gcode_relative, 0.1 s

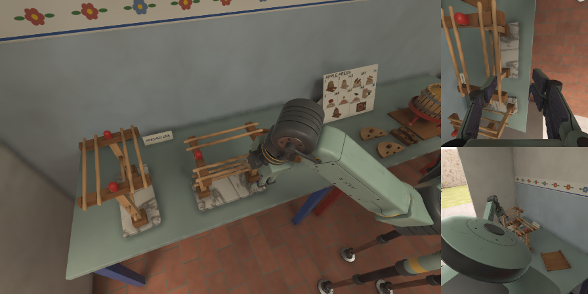R 624 485 1134, 29 -11 -95, -89 35 -31, 60. Base. Camera 461 756 1590, 49 -42 -76, -65 -76 0

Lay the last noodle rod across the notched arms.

M2
